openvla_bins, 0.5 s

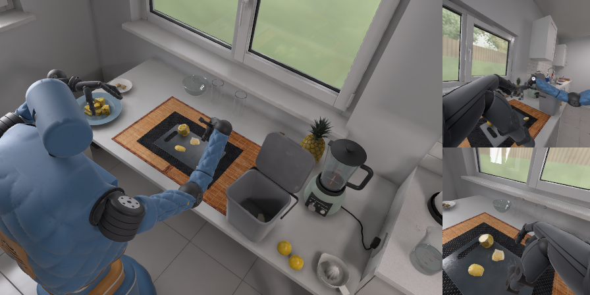R -68 -65 1535, -52 45 73, 36 -66 66, 31, tips 17 14 109, 27 79 110, 6 44 75, -13 40 67. L -466 -174 1361, 55 83 9, -83 55 -4, 96, tips 17 13 122, 29 -106 123, 6 -107 125, -18 -107 121. Camera 1241, 10 -68 -73

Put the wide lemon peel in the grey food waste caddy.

125 150 151 128 128 128 82 128 128 128 128 128 128 128 128 128 128 128 128 124 151 151 128 128 128 255 128 128 128 128 128 128 128 128 128 128 128 128
